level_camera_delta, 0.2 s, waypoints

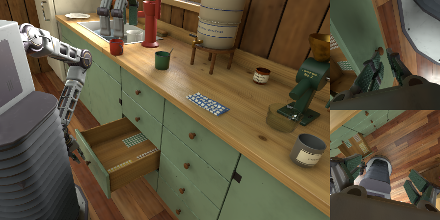R -97 142 568, 0 100 0, -13 0 -99, 112. L -405 932 904, 27 94 21, -74 34 -58, 20. Camera 1366, 4 54 84, 100 -8 0

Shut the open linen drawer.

R500500500 L518500513504500496480
